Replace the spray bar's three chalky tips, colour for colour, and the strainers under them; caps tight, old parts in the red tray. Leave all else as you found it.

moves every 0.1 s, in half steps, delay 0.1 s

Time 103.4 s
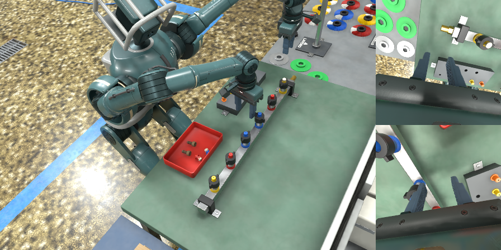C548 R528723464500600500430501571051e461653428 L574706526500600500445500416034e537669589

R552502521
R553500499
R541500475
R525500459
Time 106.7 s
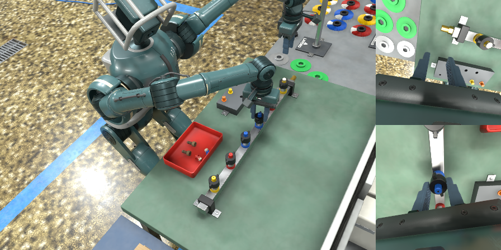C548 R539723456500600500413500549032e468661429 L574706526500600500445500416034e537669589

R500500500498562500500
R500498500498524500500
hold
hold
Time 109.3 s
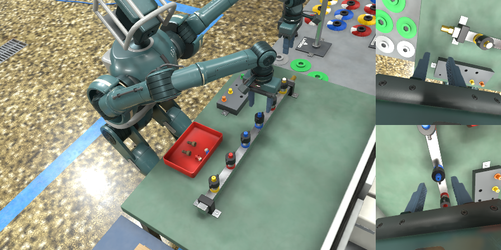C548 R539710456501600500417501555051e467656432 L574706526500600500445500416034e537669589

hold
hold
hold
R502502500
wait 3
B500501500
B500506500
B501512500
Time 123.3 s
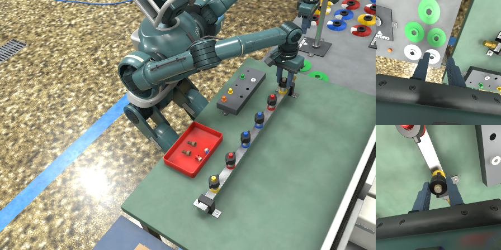C548 R567723497501600499421501562032e496661470 L597706556500600500445500416034e560669619

R500492500500408500500
R500492500500442500500
R500498500
hold
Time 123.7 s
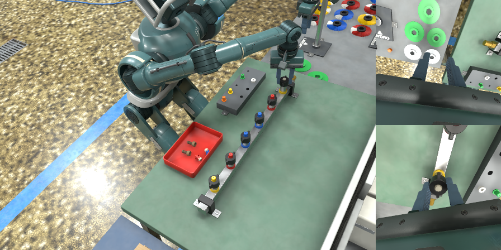C548 R567721497501600500401501512032e497664467 L597706556500600500445500416034e560669619

R500502500500500502500
hold
hold
R500488500
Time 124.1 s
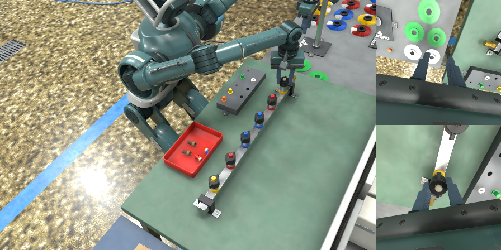C548 R567722497500600500401501512032e497664467 L597706556500600500445500416034e560669619

R500472500 L498500498
R500450502500502500500 L495500489
R496436498500504500500 L489502476
R486440480500504500500e480470497 L477506457
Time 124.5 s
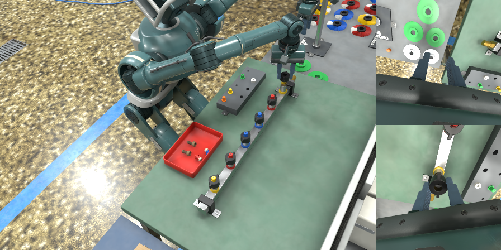C548 R567714498500600500401500513032e497662469 L596706555500600500445500416034e560669618

R473458460500504500500e469468474 L468508435
R458476436500506500500 L462508419
R448488421 L457508412
R442496414500504500500 L453510407e507478432
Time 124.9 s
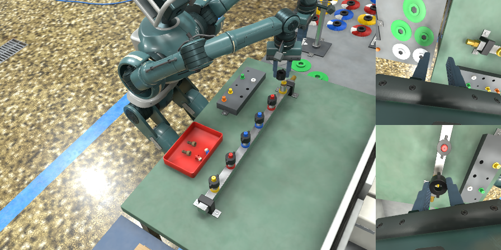C548 R560706487501600500401501517032e490656463 L589708540500600500445500416034e562666610

R441502412500504500500 L453510407e503478428
R440504414500506500500 L457508410e503484426
R442504414 L457510410e502488424
R442504414500504502500 L455508410e496488421
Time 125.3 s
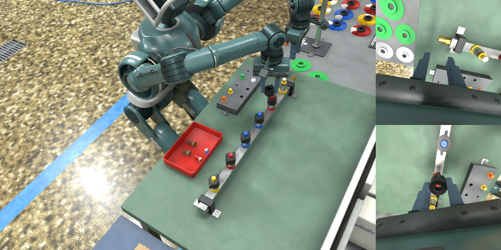C548 R547706468502600500402502520032e476654446 L579710519500600500445500416034e564662594

R443504412500504502500 L456510414e492492422
R443504412500504502500 L463508425
R442504414500506500500 L469506440
R442504416500506500500e434512463 L479504459
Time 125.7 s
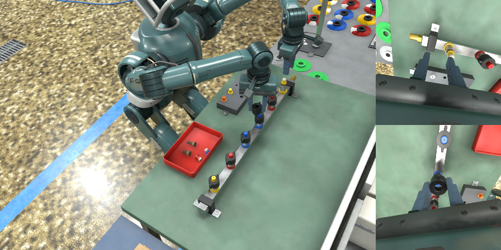C548 R534707448501600500403501523032e461655435 L570712501500600500445500416034e562660577

R442504414500504502500e437512470 L489502476
R442504414500504502500e441516472 L495502489
R442504414500504500500e440518476
R442504414500504500500
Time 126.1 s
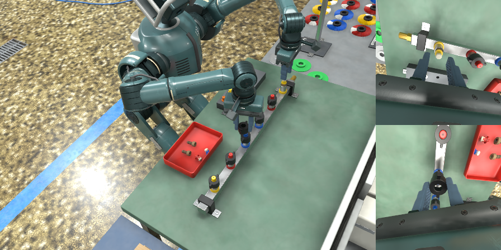C548 R521708429501600500404501527032e447659427 L568712497500600500445500416034e561660571

R442504414500504500500
R443504412500506500500
R442504414
R444504414498504502500e465516492
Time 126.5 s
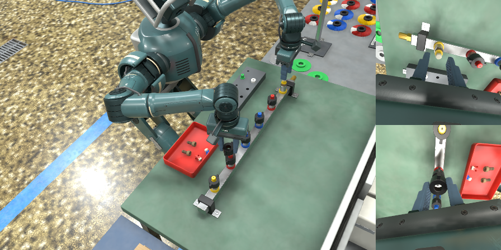C548 R508708409501600500405501530032e435664423 L568712497500600500445500416034e561660571

R446504417500506502500e470512496
R452502429500506500500
R461504443
R473502458498504502500
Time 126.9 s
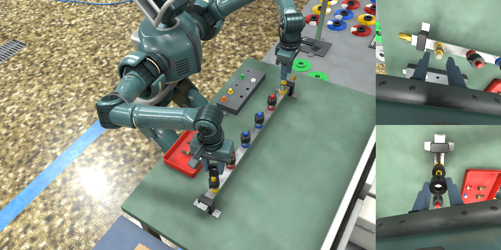C548 R497709392501600500406501534032e428668421 L568712497500600500445500416034e561660571

R485500476500506502500
R493500489
hold
hold
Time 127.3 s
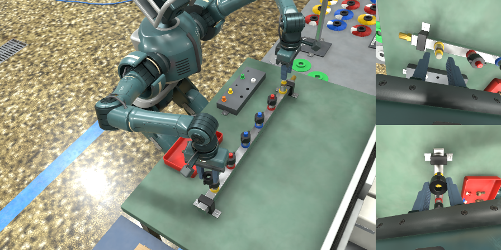C548 R494709387500600500407500536032e427669420 L568712497500600500445500416034e561660571

hold
L496510501
L494522501
L496536501
L498544500
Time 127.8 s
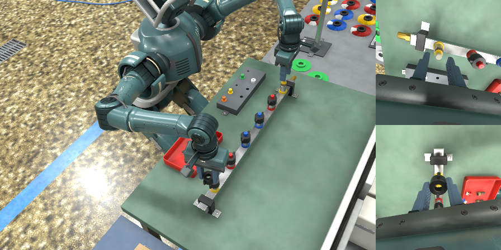C548 R494709387500600500407500536032e427669420 L567715497500600500445500416034e562661571

L500536500
L500522500
L500510500
hold
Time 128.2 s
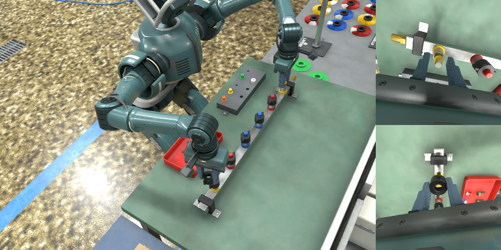C548 R494709387500600500407500536032e427669420 L567722497500600500445500416034e563664571

hold
L500500500500500500478
hold
hold
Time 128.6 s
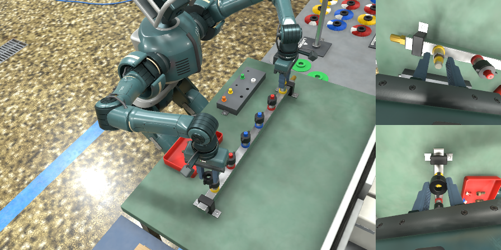C548 R494709387500600500407500536032e427669420 L567723497500600500445500416029e563664571

hold
hold
hold
L500486500
L500468500500498500490e490482499
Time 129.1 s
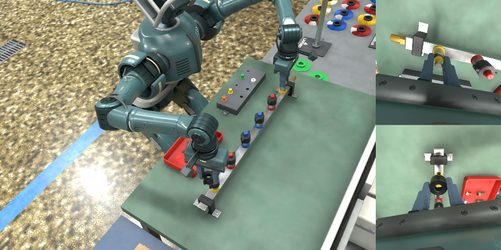C548 R494709387500600500407500536032e427669420 L567723497500600500445500416018e563664571

L496440499503488504500e483472492
L488420497505478509500e480470483
L466422484507474511500e474472470
L440440468507474511500e469476458
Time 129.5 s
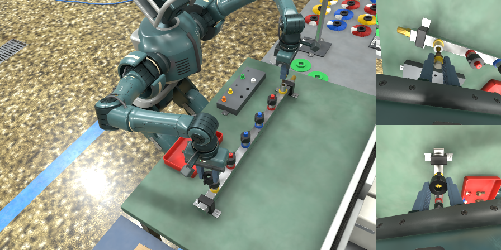C548 R494709387500600500407500536032e427669420 L566710497497600502453500412018e560659570

L419468455505472511500e470482452
L406496450504472513500e472490450
L402514445502474512500
L402522445502474512500
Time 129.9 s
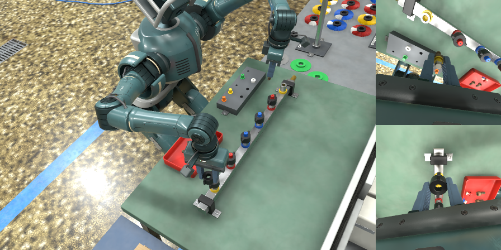C548 R494709387500600500407500536032e427669420 L549703488487599504472501404018e554655559

L402524445502472514500
L404524446500472514500e472506454
L404526446500472512500e469504456
L404524446498472512500e469508456
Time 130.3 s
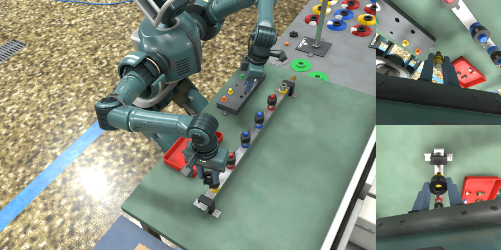C548 R494709387500600500407500536032e427669420 L528708475477597502493501400018e548656548

L404524446498474514500e469510456
L404526446498474514500e465512455
L406528446497472512500e463512457
L410532446497472512500e465516461
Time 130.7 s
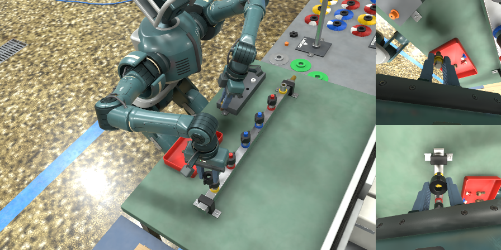C548 R494709387500600500407500536032e427669420 L506713463468595496513501401018e540658538

L421534454496472514500e474516468
L440536464496472514500e485514478
L465532475495472511500
L483524488495476511500
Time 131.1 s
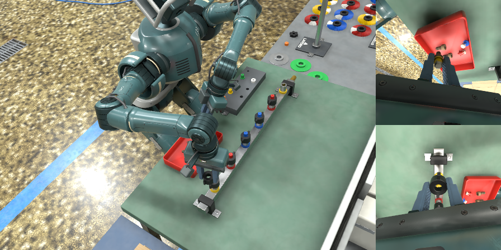C548 R494709387500600500407500536032e427669420 L489720453461591487534501406018e534662531

L497512496497486508500
hold
hold
L500500500
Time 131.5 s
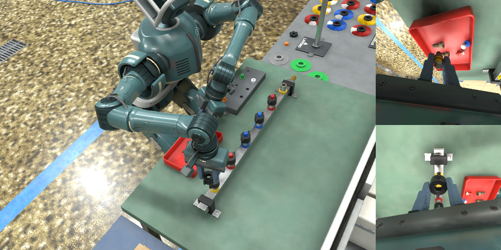C548 R494709387500600500407500536032e427669420 L487724451458588480545501411018e535662531

L502500502
L507500507
L515500512
L511506509
L503516504
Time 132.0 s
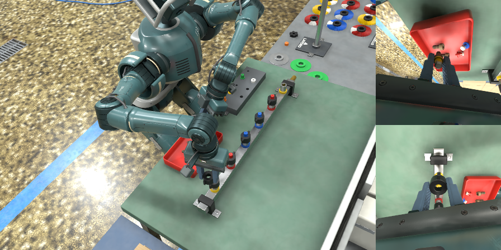C548 R494709387500600500407500536032e427669420 L488724452458588480545501411018e537662533

L500530500
L500542500
L500544500498500500500
L500538500
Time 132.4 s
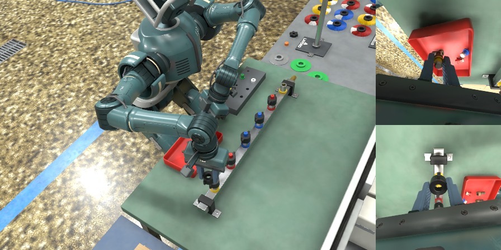C548 R494709387500600500407500536032e427669420 L489730453458588480545501410018e538665532

L500526500
L500518500
hold
hold
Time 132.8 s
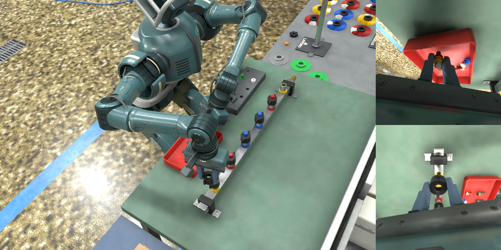C548 R494709387500600500407500536032e427669420 L489736453458588479545500411018e539667531

hold
hold
L500500500500498500516
hold
L500500500500500500500
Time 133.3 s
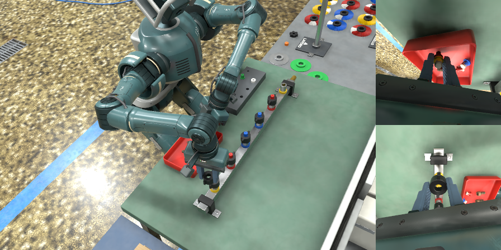C548 R494709387500600500407500536032e427669420 L489737453458588479545500411023e539667531

hold
L500498500
L500486500
L500472500500502498500
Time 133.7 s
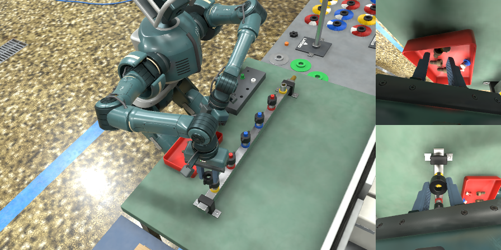C548 R494709387500600500407500536032e427669420 L489737453458588479545500411034e539667531

L501452504503514494500e486478502
L506440513505524491500
L526452536506530487500
L547474562504532486500
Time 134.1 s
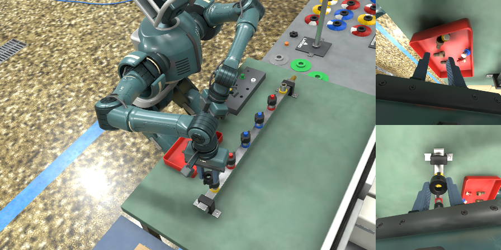C548 R494709387500600500407500536032e427669420 L490727454460590484536500407034e537663532

L562490580504530486500
L568500587504530486500e543478560
L569506589502530486500e542480566
L571510590502530486500e542486568
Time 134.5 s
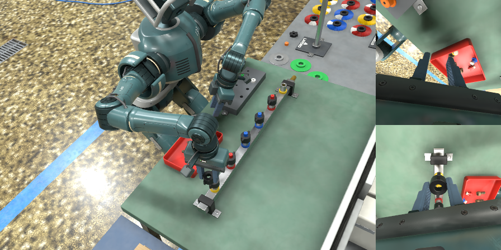C548 R494709387500600500407500536032e427669420 L502723470467594495514500401034e544658542

L571510590502530486500e540490570
L571508590500530486500e537490573
L571508590500530486500e534494579
L571510590500530486500e530498580
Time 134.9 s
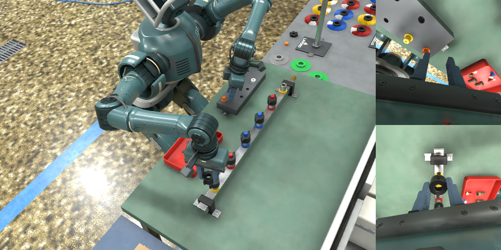C548 R494709387500600500407500536032e427669420 L517725490477597501491499400034e553656558

L572510588498530486500e528502584
L570508585498532486500e523504588
L561506574496532485500e518506581
L551506559496530487500e511508570
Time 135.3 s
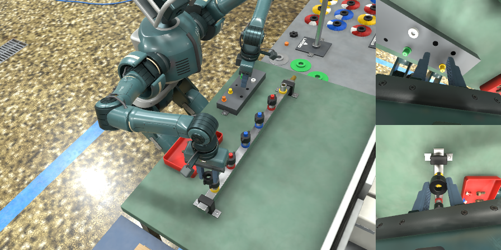C548 R494709387500600500407500536032e427669420 L533727510489599503468500405034e560656577

L537504541496530487500
L523502523496528487500
L511500509497516492500
hold
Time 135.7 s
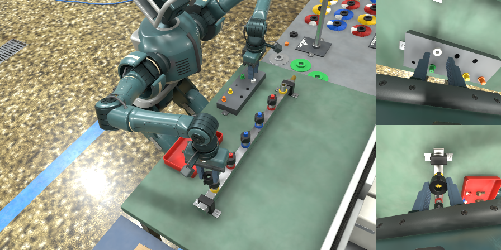C548 R494709387500600500407500536032e428669420 L541728519499600501447500415034e561658589

L500500500500500500500
hold
hold
L498508500
L498518498
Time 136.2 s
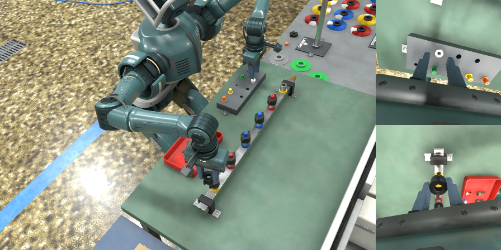C548 R494709387500600500407500536032e428669420 L542728520500600500445500416034e561658590

L498528498
L500534500
L500530500
L500518500
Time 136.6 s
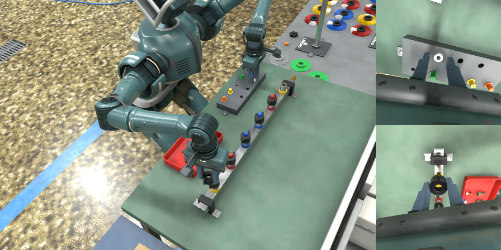C548 R494709387500600500407500536032e427669421 L541735519500600500445500416034e563660588

L500508500
hold
hold
L500500500500500500481
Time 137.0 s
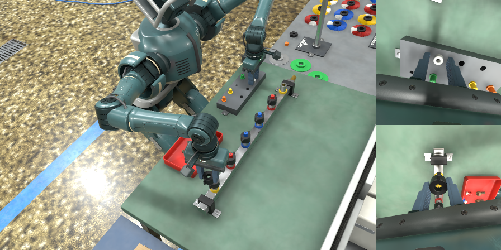C548 R494709387500600500407500536032e427669421 L541736519500600500445500416034e563661588

hold
hold
hold
L500500500500500500494
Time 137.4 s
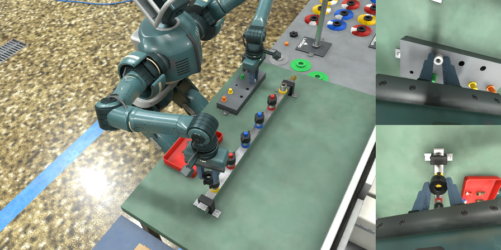C548 R494709387500600500407500536032e428669420 L541736519500600500445500416018e563661588

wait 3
L500488500
L500474500
L500454500e488480513
L502438498e484474512
